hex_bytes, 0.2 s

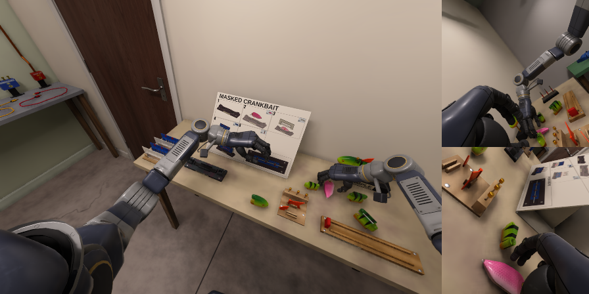R 453 586 400, 10 98 15, -83 0 55, 52, tips 15 13 124, 23 80 125, 7 80 125, -10 41 66, -22 39 59. L 140 432 410, 67 72 -18, -69 70 19, 30, tips 15 -24 124, 24 -69 126, 6 -69 125, -10 -40 66, -22 -39 60. Base. Camera 613, 0 68 74, 100 0 0

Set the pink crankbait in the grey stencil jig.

8138038598008008007648008008008008008008008008008008008008008008007FC803800800800800B0E800800800800800800800800800800800800800800800800800800
